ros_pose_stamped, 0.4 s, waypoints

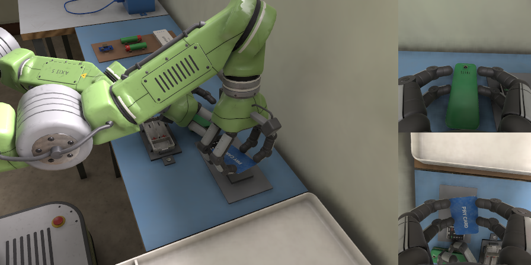R 569 -280 64, 0 -21 -98, -99 -12 2, 39, tips 18 -30 131, 18 25 131, -18 27 131, -18 -27 131. L 614 -103 22, 85 0 -53, 0 -100 0, 39, tips 18 28 131, 18 -27 131, -18 -30 129, -18 30 129. Base. Camera 332 -585 513, 32 63 -71, 92 -40 5
right_pose: {position: {x: 0.5689, y: -0.2800, z: 0.0644}, orientation: {x: 0.746, y: -0.657, z: 0.072, w: 0.079}}
right_gripper: {position: 0.0390}
right_thumb: {thumb_x: 0.0185, thumb_y: -0.0299, thumb_z: 0.1311}
right_index: {index_x: 0.0184, index_y: 0.0252, index_z: 0.1308}
right_middle: {middle_x: -0.0184, middle_y: 0.0275, middle_z: 0.1306}
right_ring: {ring_x: -0.0184, ring_y: -0.0266, ring_z: 0.1307}
left_pose: {position: {x: 0.6140, y: -0.1030, z: 0.0217}, orientation: {x: 0.874, y: 0.000, z: 0.485, w: 0.003}}
left_gripper: {position: 0.0387}
left_thumb: {thumb_x: 0.0184, thumb_y: 0.0276, thumb_z: 0.1310}
left_index: {index_x: 0.0184, index_y: -0.0271, index_z: 0.1305}
left_middle: {middle_x: -0.0184, middle_y: -0.0301, middle_z: 0.1290}
left_ring: {ring_x: -0.0184, ring_y: 0.0298, ring_z: 0.1288}
base: {forward: 0.0000, left: 0.0000, turn_left: 0.000}

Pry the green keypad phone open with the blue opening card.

right_pose: {position: {x: 0.5688, y: -0.2800, z: 0.0645}, orientation: {x: 0.746, y: -0.657, z: 0.072, w: 0.079}}
right_gripper: {position: 0.0243}
right_thumb: {thumb_x: 0.0184, thumb_y: -0.0258, thumb_z: 0.1296}
right_index: {index_x: 0.0184, index_y: 0.0198, index_z: 0.1284}
right_middle: {middle_x: -0.0184, middle_y: 0.0199, middle_z: 0.1283}
right_ring: {ring_x: -0.0184, ring_y: -0.0204, ring_z: 0.1288}
left_pose: {position: {x: 0.6140, y: -0.1027, z: 0.0209}, orientation: {x: 0.875, y: 0.000, z: 0.485, w: 0.003}}
left_thumb: {thumb_x: 0.0184, thumb_y: 0.0274, thumb_z: 0.1311}
left_index: {index_x: 0.0184, index_y: -0.0272, index_z: 0.1308}
left_middle: {middle_x: -0.0184, middle_y: -0.0225, middle_z: 0.1286}
left_ring: {ring_x: -0.0184, ring_y: 0.0228, ring_z: 0.1283}
